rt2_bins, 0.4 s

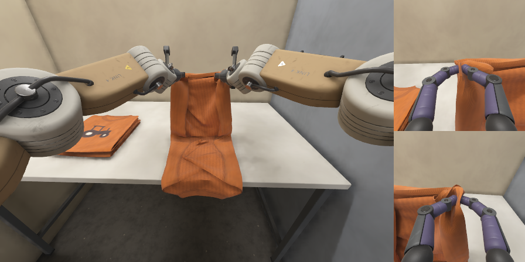R 778 -122 1091, 99 1 -17, 1 -100 0, 0, tips 0 -10 144, 0 6 143. L 783 100 1094, 99 1 -16, 1 -100 -1, 0, tips 0 11 143, 0 -5 142. Base. Head 0 31. Camera 136 0 1218, 85 0 -53, 0 -100 0

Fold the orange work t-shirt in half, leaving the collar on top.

0 125 128 121 128 131 128 255 128 128 128 128 128 128 125 128 121 128 131 128 255 128 128 128 128 128 128 128 128 128 128 128
